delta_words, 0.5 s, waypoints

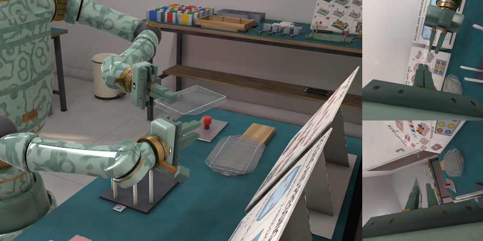R 37 411 871, 66 0 75, -7 100 6, 19. L -18 369 966, 74 9 -67, -7 100 5, 1. Base. Camera 583, 1 41 91, 100 -2 0

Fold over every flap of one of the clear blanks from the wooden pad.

R right 6 up 35 away 24 tipaway 0 close 2 L right 0 tipaway 0 close 1 B500500500
